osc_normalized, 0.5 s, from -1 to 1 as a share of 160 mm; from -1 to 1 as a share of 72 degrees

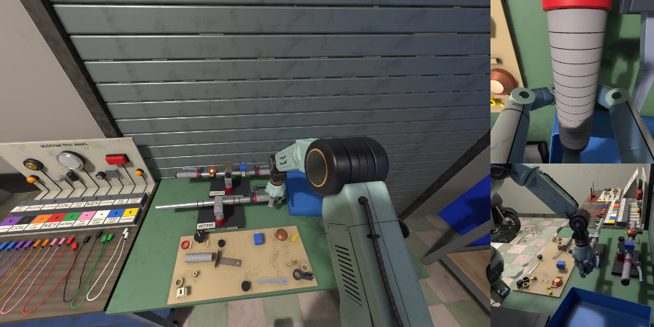R 550 57 78, 1 0 -100, 90 -43 1, 8, tips 0 -12 144, 9 4 144, -13 6 147. Base. Camera 57 207 740, 77 -2 -64, -3 -100 0

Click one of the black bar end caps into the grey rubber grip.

[0.001, -0.028, 0.235, 0.000, 0.000, 0.000, 0.78, 0.000, 0.116, -0.069, -0.142, -0.073, -0.107, 0.148, -0.083, -0.118, 0.000, 0.000, 0.000]
